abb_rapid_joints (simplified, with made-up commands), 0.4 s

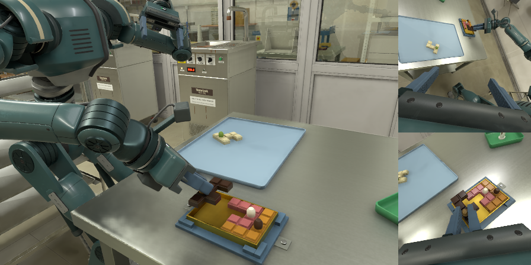R joints 46 70 -53 87 -74 47 -44, 547 -369 76, 52 48 -71, 69 -73 1, 14. L joints 55 41 -25 143 -91 90 46, 319 74 287, 27 -68 -68, -70 -62 34, 110. Torso joints 380. Base. Camera 671 -794 366, -26 88 -39, 96 26 -5
T_ROB_R: MoveAbsJ [46.0,70.2,-53.2,86.8,-74.4,46.9,-43.6], v10, fine, tool0;
T_ROB_R: g_MoveTo 14.3;
T_ROB_L: MoveAbsJ [55.5,41.2,-24.5,142.6,-90.7,90.0,45.6], v10, fine, tool0;
T_ROB_L: g_MoveTo 110.0;
Set_torso [380.0];
Set_base [0.0,0.0,0.0];

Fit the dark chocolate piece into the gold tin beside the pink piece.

T_ROB_R: MoveAbsJ [44.8,69.8,-53.5,86.8,-74.6,45.5,-44.1], v30, fine, tool0;
T_ROB_R: g_MoveTo 12.6;
Set_base [0.0,0.1,0.0];
